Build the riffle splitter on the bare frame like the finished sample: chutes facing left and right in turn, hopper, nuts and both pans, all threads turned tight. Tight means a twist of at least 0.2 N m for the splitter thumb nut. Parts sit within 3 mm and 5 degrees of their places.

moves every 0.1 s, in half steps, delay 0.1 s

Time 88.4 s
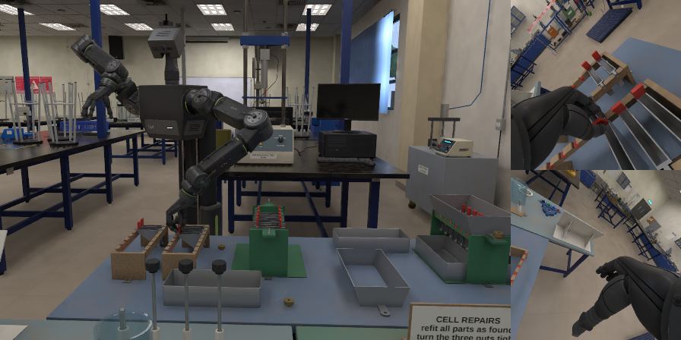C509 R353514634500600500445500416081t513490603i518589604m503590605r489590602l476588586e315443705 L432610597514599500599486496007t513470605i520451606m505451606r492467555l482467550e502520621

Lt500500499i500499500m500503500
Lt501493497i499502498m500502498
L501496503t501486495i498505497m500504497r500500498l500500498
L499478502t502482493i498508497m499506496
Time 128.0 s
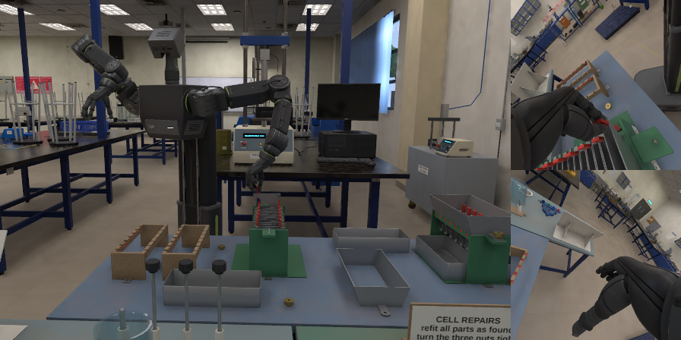C509 R353514634500600500445500416081t513490603i518589604m503590605r489590602l476588586e315443705 L501581627513599503598487512001t512470604i519457606m505455605r491464547l482465543e524485681

L508558502500500500500
L504546502t504486495i499504498m499504498
L498526504t501495499i500501500m500501500
L498514504t500501500i500499500m500499500
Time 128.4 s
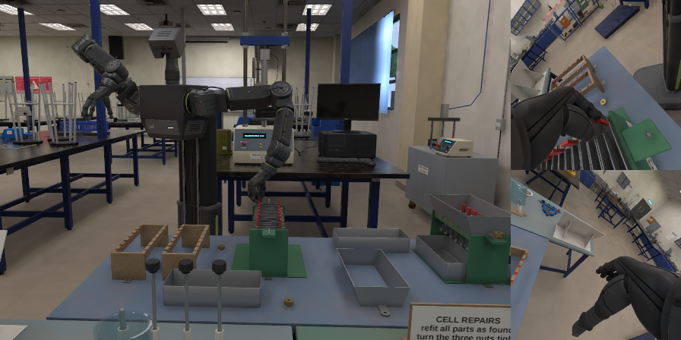C509 R353514634500600500445500416081t513490603i518589604m503590605r489590602l476588586e315443705 L502592627512599503598487512001t512470604i519457606m505455605r491464547l482465543e525492677

L498504504500500500500t500501500m500499500
Lt501501500i500498501m500498500
Lt501501500i500496501m500497500
Lt501504499i499491500m500494500r500501501l500501501
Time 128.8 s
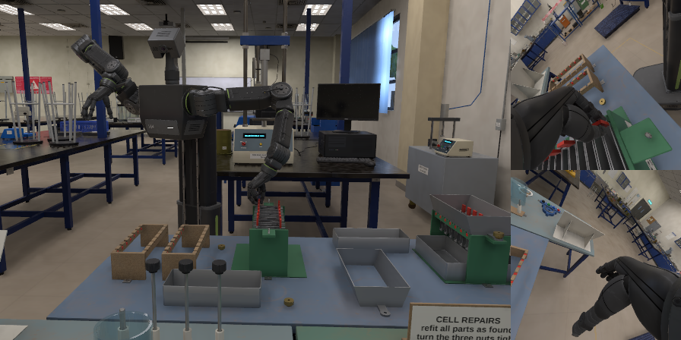C509 R353514634500600500445500416081t513490603i518589604m503590605r489590602l476588586e315443705 L502593627512599503598487512006t511473605i519457606m505453605r491464547l482465543e525493676

Lt501507499i500487499m500493500r500500503l500500502
Lt501504500i500492499r500501505l500501503
Lt500501500i501494499r500501503l501503503
Lt500498500i501498500r500502504l501502504
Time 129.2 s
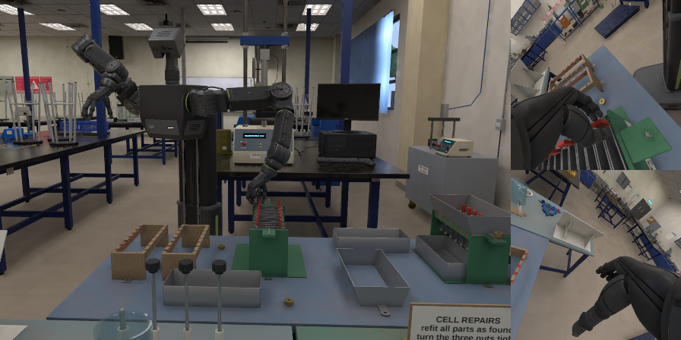C509 R353514634500600500445500416081t513490603i518589604m503590605r489590602l476588586e315443705 L502593627512599503598487512020t513478604i519446605m505446605r491465551l481466546e525493676

Ri501500500r500493501l500499501 Lt500498500i501499500
Rm501500500r500468497l501483506 Ll500499502
Ri502500500m502500500r501447475l505457499 Lr500500502l500500501
Rr502456458l506448476 Ll500500501
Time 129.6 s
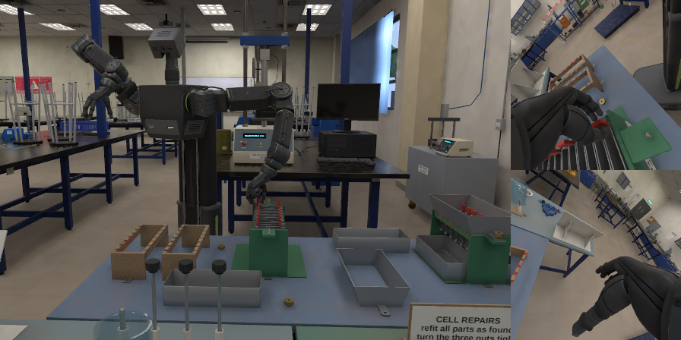C509 R353514634500600500445500416081t513490603i519589604m504590605r490567602l477577591e315443705 L502593627512599503598487512019t513476604i520445605m505445605r491466554l482467549e525493676

Rr501479462l504466460
Rr500497479
Rr500500492l500501485
Rr501500496l500500496
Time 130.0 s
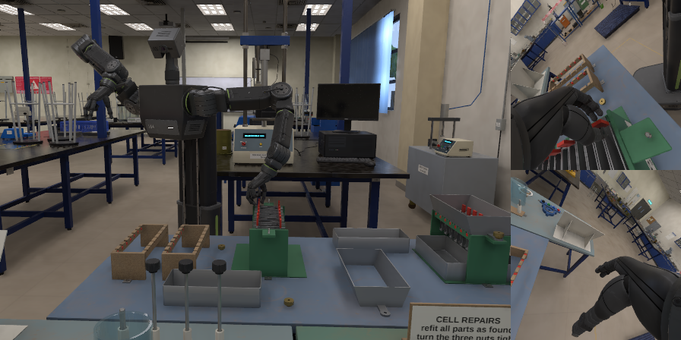C509 R353514634500600500445500416081t513489603i520589604m505590605r491534559l482532553e315443705 L502593627512599503598487512018t513476604i520445605m505445605r491466555l482467550e525493676

Rr501500498l500500498 L499486502
L499466502
L492444498
L480428491499504502500
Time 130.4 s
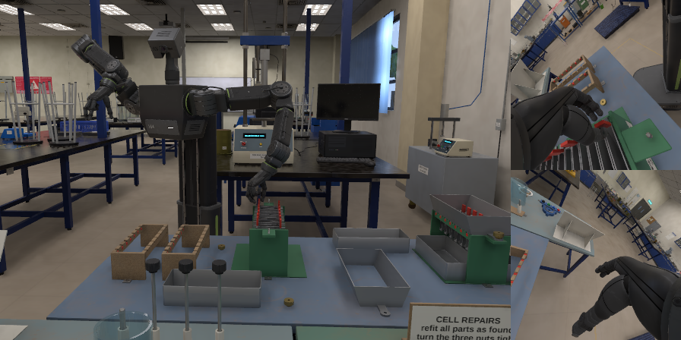C509 R353514634500600500445500416081t513489603i520589604m505590605r492534556l482533550e315443705 L502590627512599503598487512018t513476604i520445605m505445605r491466555l482467550e525492677

L452426474498508504500t500504500i500496500m500496500
L415434452498514504500
L382450432500516504500i500497500
L361468421500518504500
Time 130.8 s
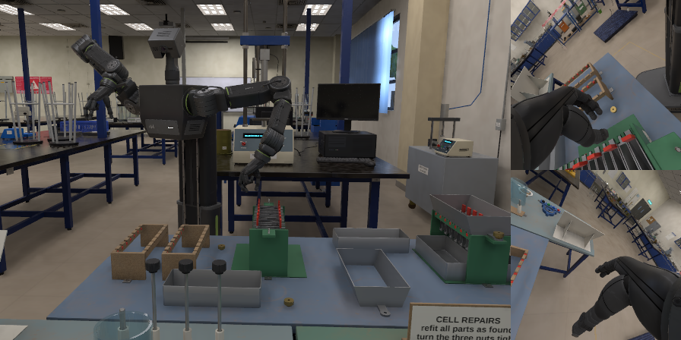C509 R353514635500600500445500416081t513489603i520589604m505590605r492534556l482533550e315443705 L493578621511599502599489507025t512479604i520442605m505442605r491466555l482467550e524486677

L352482416499518506500
L348492416499518506500
L347498417499518506500
L347502417499516506500
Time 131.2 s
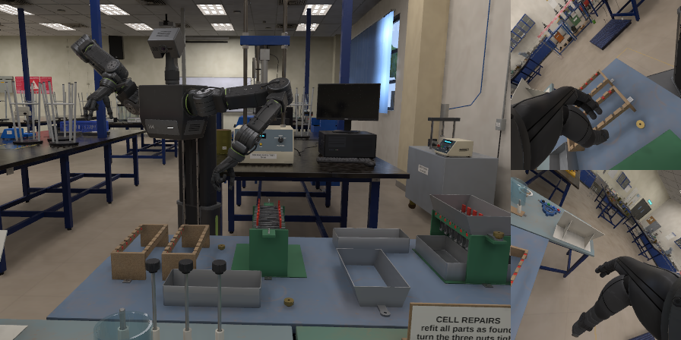C509 R353514634500600500445500416081t513489603i520589604m505590605r492534556l482533550e315443705 L468575606509600501600491496026t512480604i520441605m505441605r491466555l482467550e523489657

L347504417498516508500
L348508416498516508500
L350510415498516508500
L354512417500516509500
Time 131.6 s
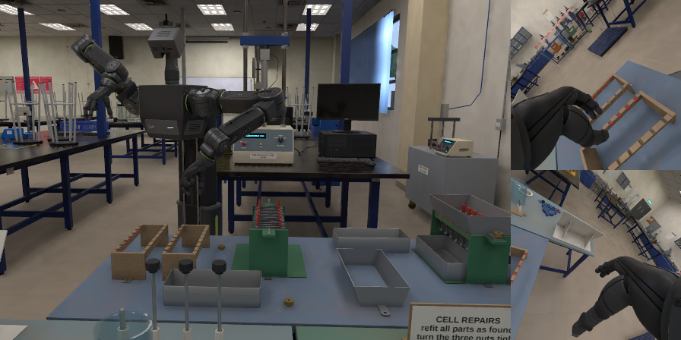C509 R353514634500600500445500416081t513489603i520589604m505590605r492534556l482533550e315443705 L443576592505600501599495486026t512480604i520441605m505441605r491466555l482467550e514499633

L373512427500514509500
L401508444498512508500
L435504465
L468502483
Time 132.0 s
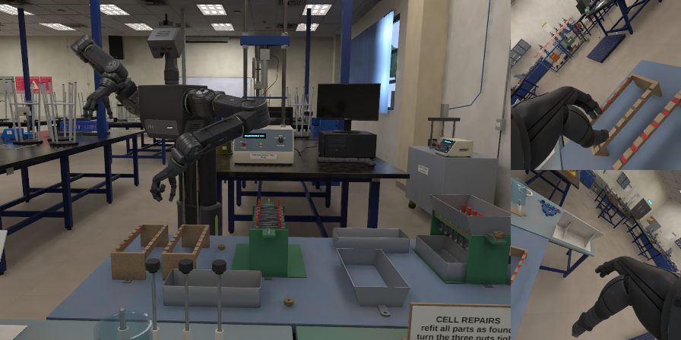C509 R353514634500600500445500416081t513489603i520589604m505590605r492534556l482533550e315443705 L422578579501600501598500478026t512480604i520441605m505441605r491466555l482467550e499509616

hold
hold
hold
L499498502
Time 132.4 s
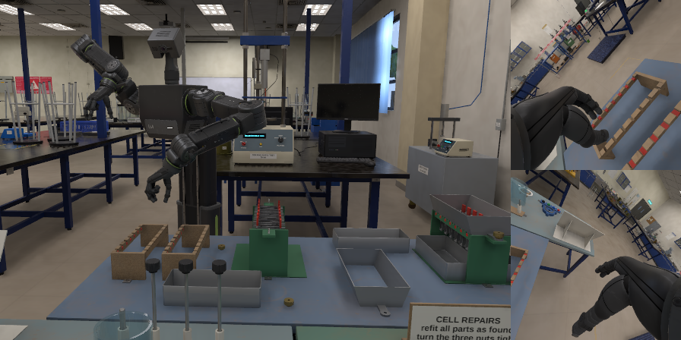C509 R353514634500600500445500416081t513489603i520589604m505590605r492534556l482533550e315443705 L420579578500600500598500478026t512480604i520441605m505441605r491466555l482467550e496510614

hold
hold
R502500505
R510504507502502492500
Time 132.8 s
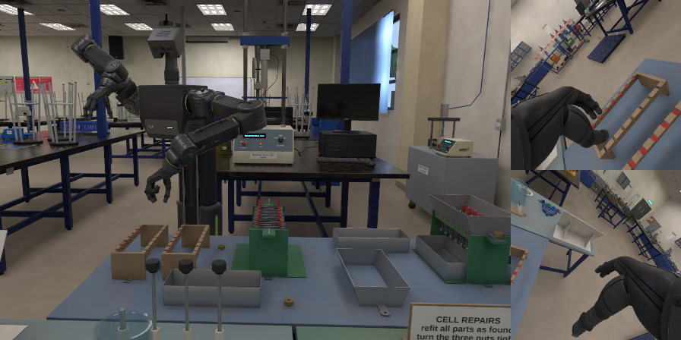C509 R353514634500600500445500416081t513489603i520589604m505590605r492534556l482533550e315443705 L420579577500600500598500478026t512480604i520441605m505441605r491466555l482467550e496510613

R524514511506506480500
R543524514511512463500e492514485
R564534516518520446500e491516479
R584534520523530428500e491522475
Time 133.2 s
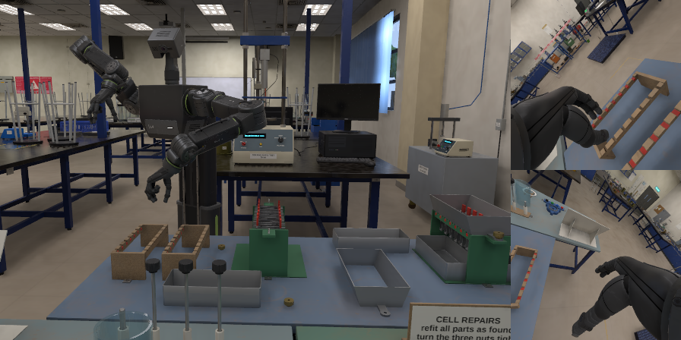C509 R358517636513599504442511419081t513489603i520589604m505590605r492534556l482533550e314444704 L420579578500600500598500478026t512480604i520441605m505441605r491466555l482467550e496510614

R607528521529540413500e487528470
R626516520536550399500e482536465
R637496512545564388500e482542461
R637474499555576377500e480550457 Le496494495
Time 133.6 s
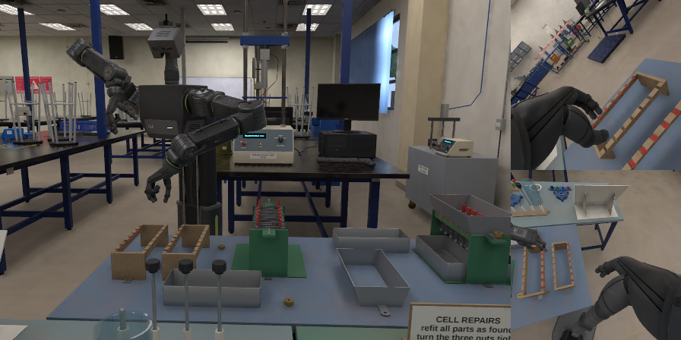C509 R378521639562578511442554439081t513489603i520589604m505590605r492534556l482533550e313448699 L420579578500600500598500478026t512480604i520441605m505441605r491466555l482467550e496510614

R629450476565590371500e478556456
R609434450576602368500e479562455
R578428422588614370500e479568455
R543434398601620372500e481572456
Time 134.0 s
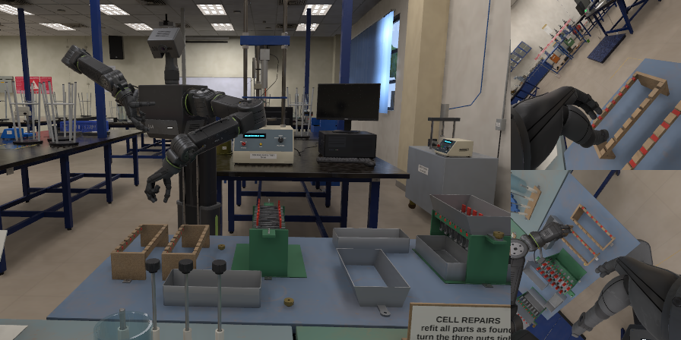C509 R401511633597515484483598493081t513489603i520589604m505590605r492534556l482533550e310456692 L420579577500600500598500478026t512480604i520441605m505441605r491466555l482467550e496509613

R505456380610626375500e479576459
R471490373618628382500
R443530378628628389500
R425570398632624398500e488582467
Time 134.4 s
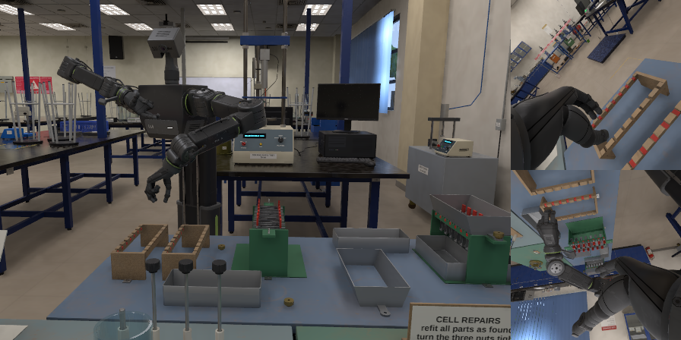C509 R401503610558489419563569536081t513489603i520589604m505590605r492534556l482533550e308467685 L420579577500600500598500478026t512480604i520441605m505441605r491466555l482467550e496509613

R421604428634618407500
R425630462633610417500e494578474
R438642496632602428500e496572478
R454642525626592439500e499566481
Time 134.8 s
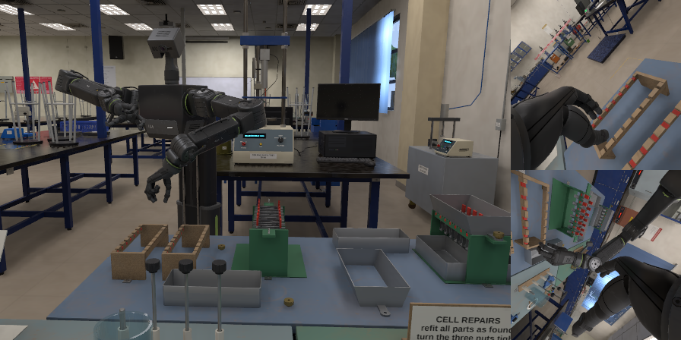C509 R387522597503546411600503504081t513489603i520589604m505590605r492534556l482533550e306480680 L420579577500600500598500478026t512480604i520441605m505441605r491466555l482467550e496509613

R471632550618580450500e502562483
R486612563606568459500e502552488
R497590569592556468500e503542490
R503568565577544475500e505534491
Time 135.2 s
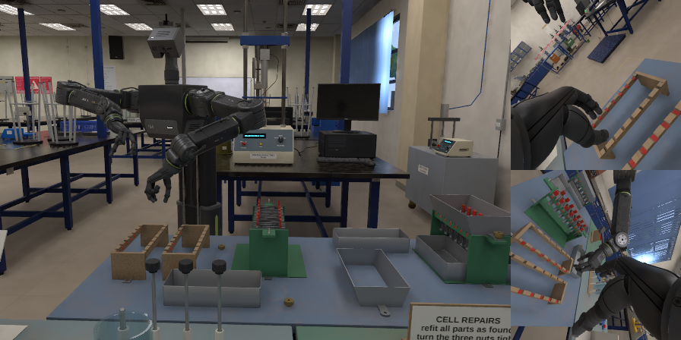C509 R381546606493593463588488454081t513489603i520589604m505590605r492534556l482533550e306491677 L420579577500600500598500478026t512480604i520441605m505441605r491466555l482467550e496509613

R506548556560532482500
R505530541542520489500
R504514527524512493500
hold
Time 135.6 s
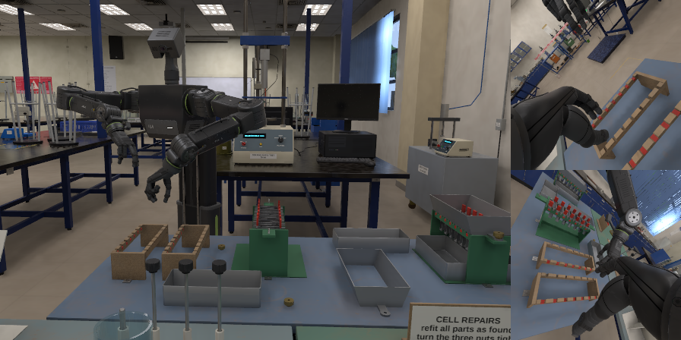C509 R382555616499600497577499436081t513489603i520589604m505590605r492534556l482533550e306496676 L420579578500600500598500478026t512480604i520441605m505441605r491466555l482467550e496509613

hold
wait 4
R497498505
hold
hold
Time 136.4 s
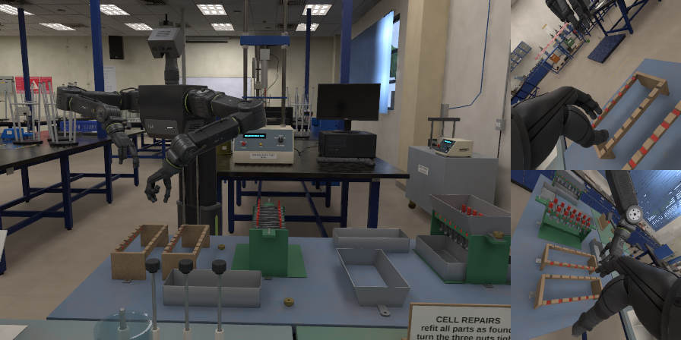C509 R383555617500600500576500435081t513489603i520589604m505590605r492534556l482533550e306497676 L420579577500600500598500478026t512480604i520441605m505441605r491466555l482467550e496509613

hold
R503510506500488500500t500502501i500495501m500498500
R507526508500474500500t500507501i500490501m500492500
R514550512500450500500t500511501i500486501m500488500
R517566516500432500500t500512501i500488500m500488500
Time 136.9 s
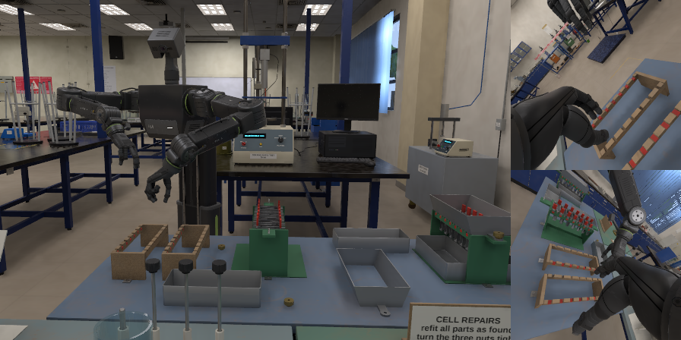C509 R383557617500600500580500439080t513492604i520583605m505587605r492534556l482533550e306498676 L420579578500600500598500478026t512480604i520441605m505441605r491466555l482467550e496509613

R517564516500434500500t500512500i500489500m500488500
R513550514499448497500t500511500i500489500m500488500
R509528509498468499500t500511500i500489500m500488500
Rt500511500i500495500m500488500
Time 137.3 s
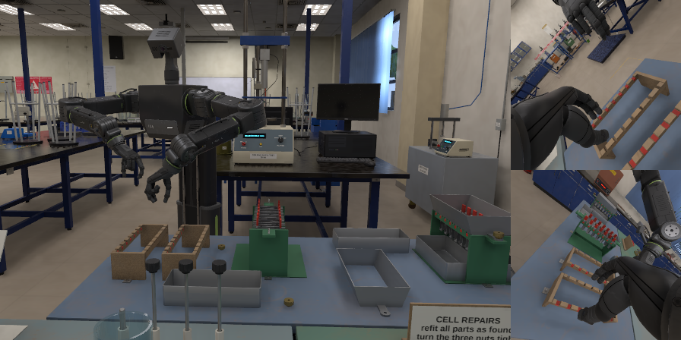C509 R386567619500600501596500471049t513507605i520568606m505571605r492534556l482533550e310509674 L420579577500600500598500478026t512480604i520441605m505441605r491466555l482467550e496509613

Rt500510500i500495500m500495500
Rt500503500m500496500
Rt500503500i500497500m500498500
Rt500505499i500496499m500496499r500500499
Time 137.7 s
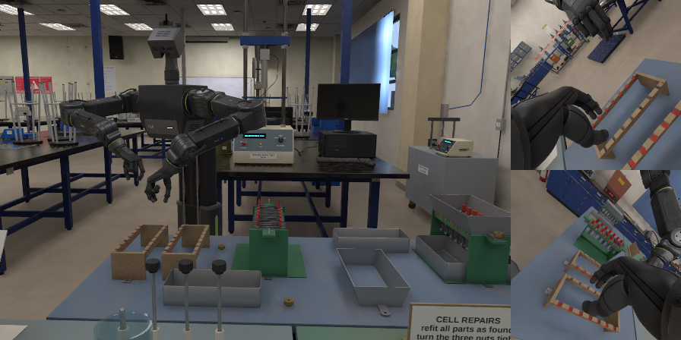C509 R386569620500600500598500478029t513518605i520560606m505561605r492534556l482533550e310511673 L420579578500600500598500478026t512480604i520441605m505441605r491466555l482467550e496509613

Rt500502499i500498499m500499499 B500501500
Ri500501500m501500500 B499504501
Rt500499500i500502500m500501500 B498510502
B497515502
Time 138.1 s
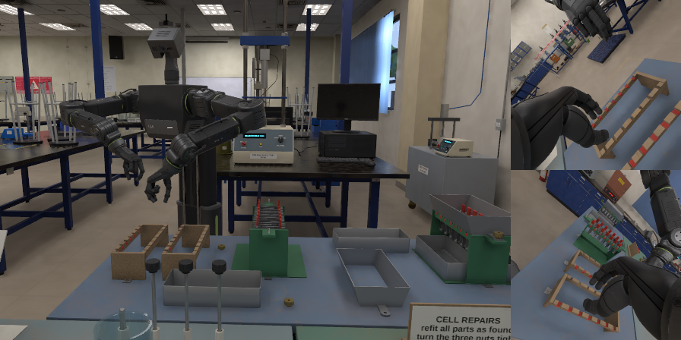C509 R386569619500600500598500478024t513521604i520557605m505558605r492534555l482533550e311511673 L420579577500600500598500478026t512480604i520441605m505441605r491466555l482467550e497509613

B496520503
B495525504
B494531505
B493535506
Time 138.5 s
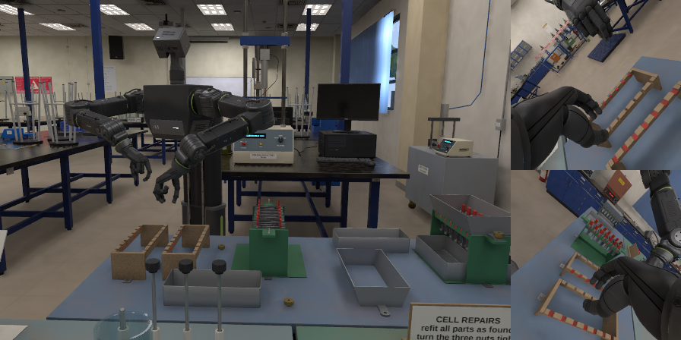C509 R395569616500600500598500479026t513520604i520559605m505559605r492534555l482533550e319511669 L429579574500600500598500479026t512480604i520441605m505441605r491466555l482467550e505509611

B491539507
B491543507
B490547507
B489550508
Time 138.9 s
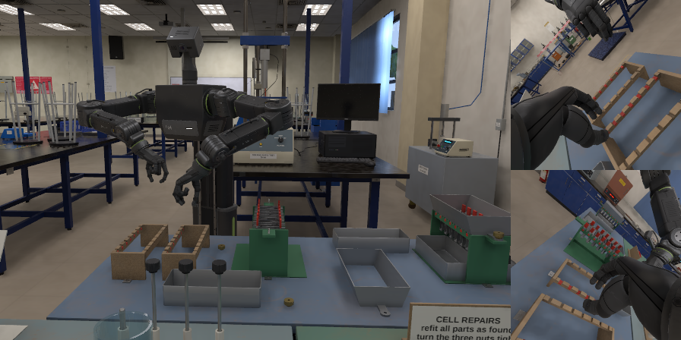C509 R412569610500600500598500481026t513520604i520559605m505559605r492534555l482533550e336511661 L447579569500600500598500481026t512480604i520441605m505441605r491466555l482467550e523509607

B488553509
B488556510
B488559510
B487561510
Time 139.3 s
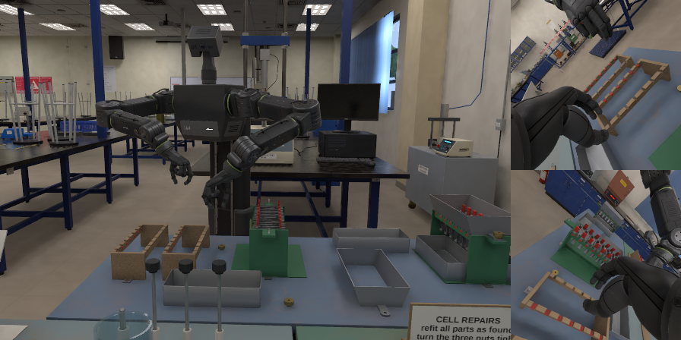C509 R436569602500600500599500483026t513520604i520559605m505559605r492534555l482533550e358511651 L472579562500600500599500483026t512480604i520441605m505441605r491466555l482467550e547509601

B487562510
B487563510
B486564510
B486565511
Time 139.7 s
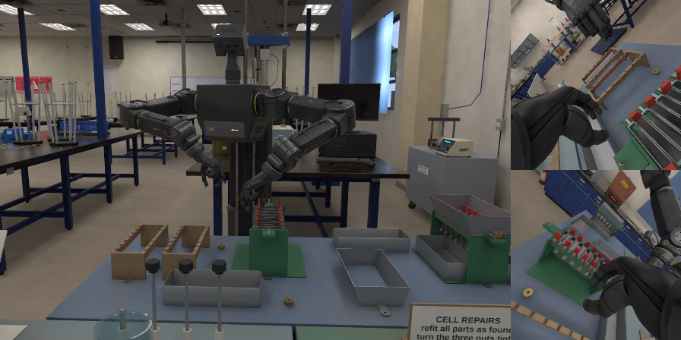C509 R465569593500600500599500486026t513520604i520559605m505559605r492534555l482533550e385511640 L502579554500600500599500486026t512480604i520441605m505441605r491466555l482467550e575509596

B486564511
B487564511
B487563510
B487562510
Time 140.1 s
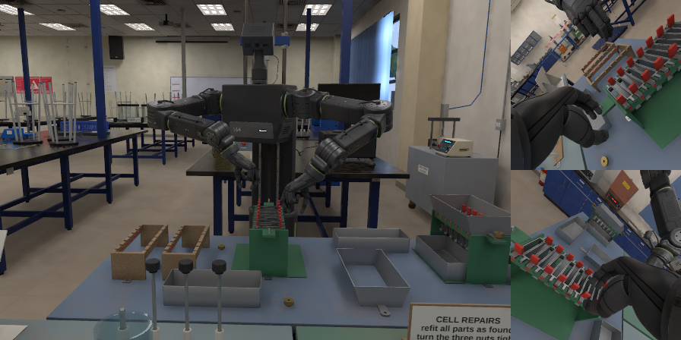C509 R495569585500600500599500489026t513520604i520559605m505559605r492534555l482533550e414511629 L533579547500600500599500489026t512480604i520441605m505441605r491466555l482467550e605509591

B487560510
B487557510
B488555509
B489552508
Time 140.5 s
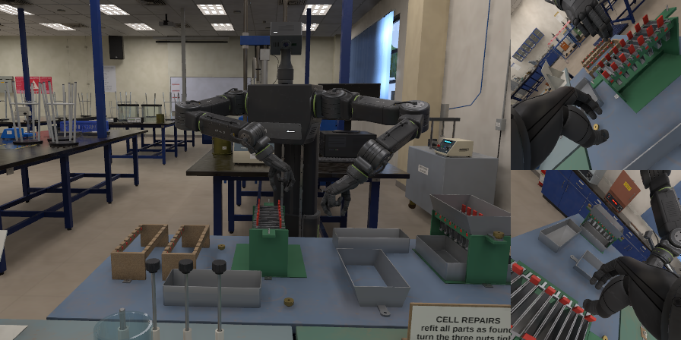C509 R523569578500600500600500492026t513520604i520559605m505559605r492534555l482533550e440511620 L563579541500600500600500492026t512480604i520441605m505441605r491466555l482467550e633509588

B490549508
B491545508
B491541507
B492537506
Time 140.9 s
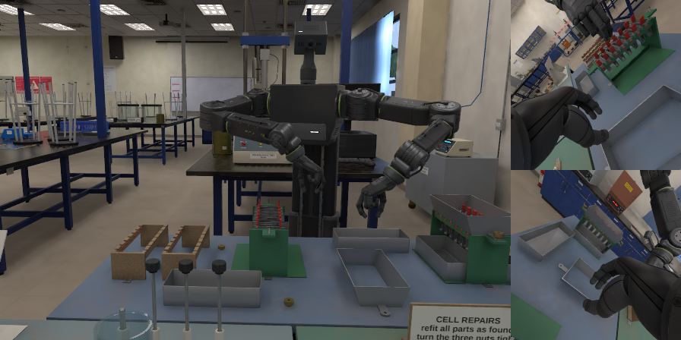C509 R547569573500600500600500494026t513520604i520559605m505559605r492534555l482533550e463511613 L587579537500600500600500495026t512480604i520441605m505441605r491466555l482467550e656509585

B493533505
B494528504
B495523504
B497518503
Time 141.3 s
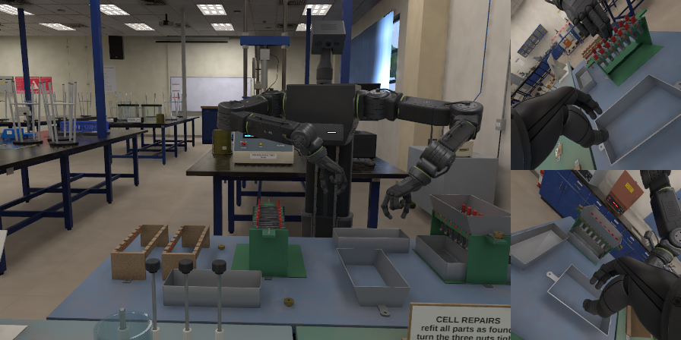C509 R563569570500600500600500496026t513520604i520559605m505559605r492534555l482533550e478511609 L603579535500600500600500496026t512480604i520441605m505441605r491466555l482467550e672509584

B498513502
B498507501
hold
hold
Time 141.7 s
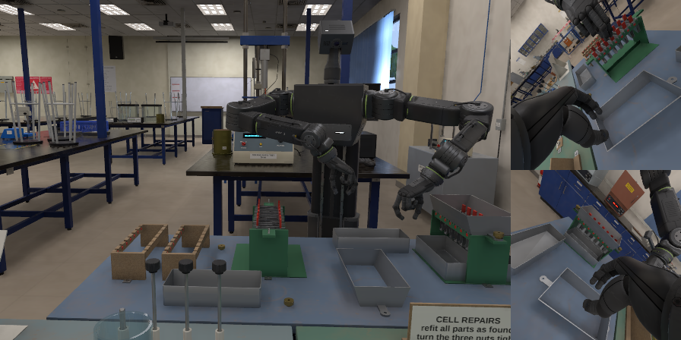C509 R569569568500600500600500497026t513520604i520559605m505559605r492534555l482533550e484511607 L610579533500600500600500497026t512480604i520441605m505441605r491466555l482467550e678509583

hold
hold
hold
hold
